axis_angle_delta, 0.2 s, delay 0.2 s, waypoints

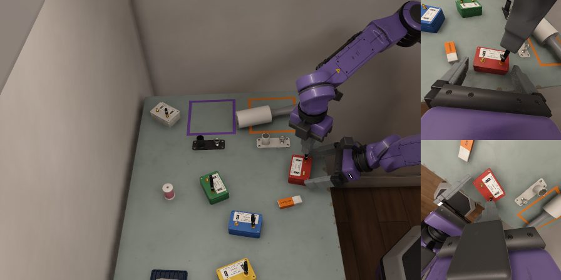R 586 -65 892, 0 0 -100, 82 -57 0, 0. L 568 -40 832, 85 -15 -51, -17 -98 -1, 94. Base. Camera 703 692 1815, 12 -64 -76, -99 -8 -8

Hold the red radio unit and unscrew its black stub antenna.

right position: 0.0 0.0 -0.3; rotation: 0.00 0.00 -1.00 12.1
left position: 0.6 -0.1 -1.0; rotation: -0.73 0.04 0.68 0.7
base: 0.0 0.0 0.1
